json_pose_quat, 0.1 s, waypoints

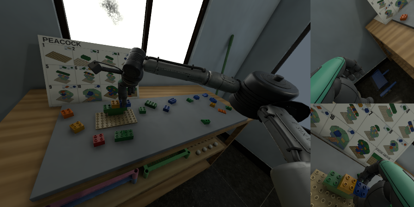R 655 -134 80, 0 0 -100, 100 -9 0, 27, tips 15 23 124, 24 65 126, 6 66 125, -10 43 56, -22 42 51. L 400 419 217, -1 0 -100, -100 9 1, 53, tips 15 -13 125, 21 -81 125, 4 -81 126, -12 -82 122, -27 -84 109. Base. Head -28 12. Camera 259 -44 342, 71 -47 -52, -44 -88 18
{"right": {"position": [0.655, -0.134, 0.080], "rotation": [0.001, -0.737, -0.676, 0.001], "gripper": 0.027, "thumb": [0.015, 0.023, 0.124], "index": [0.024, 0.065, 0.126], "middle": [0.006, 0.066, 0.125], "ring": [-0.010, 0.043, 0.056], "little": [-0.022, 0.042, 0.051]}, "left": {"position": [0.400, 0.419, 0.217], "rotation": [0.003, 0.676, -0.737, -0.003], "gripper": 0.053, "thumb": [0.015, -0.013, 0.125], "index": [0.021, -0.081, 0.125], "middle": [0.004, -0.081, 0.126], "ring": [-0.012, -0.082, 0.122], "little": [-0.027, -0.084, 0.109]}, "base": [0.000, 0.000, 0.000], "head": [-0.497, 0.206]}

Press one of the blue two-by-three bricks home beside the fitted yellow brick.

{"right": {"position": [0.655, -0.134, 0.082], "rotation": [0.002, -0.737, -0.676, -0.001], "gripper": 0.029, "index": [0.024, 0.067, 0.126], "middle": [0.007, 0.068, 0.125], "little": [-0.021, 0.040, 0.052]}, "left": {"position": [0.400, 0.419, 0.218], "rotation": [0.004, 0.677, -0.736, 0.000], "index": [0.021, -0.082, 0.126]}, "head": [-0.487, 0.202]}
